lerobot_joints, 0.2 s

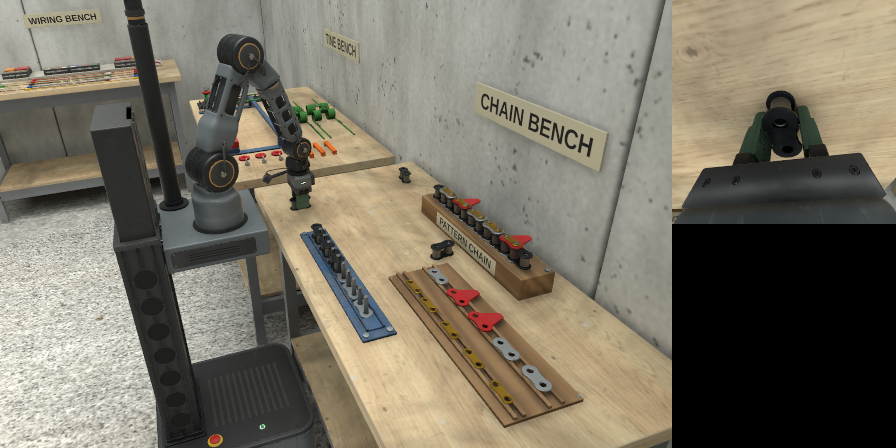R joints -21 18 140 1 22 18, 329 106 21, 0 1 -100, -4 100 1, 33. Torso joints 539. Base. Camera -35 -1404 770, 27 84 -47, 95 -32 -4
{"j1.pos": -21.3, "j2.pos": 18.2, "j3.pos": 140.3, "j4.pos": 1.0, "j5.pos": 21.6, "j6.pos": 18.3, "grip.pos": 35, "t1.pos": 539.3, "forward.pos": 0.0, "left.pos": 0.0, "turn_left.pos": 0.0}

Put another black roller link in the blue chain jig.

{"j1.pos": -21.3, "j2.pos": 14.6, "j3.pos": 140.4, "j4.pos": 0.8, "j5.pos": 25.1, "j6.pos": 18.6, "grip.pos": 23, "t1.pos": 539.4, "forward.pos": 0.0, "left.pos": 0.0, "turn_left.pos": 0.0}
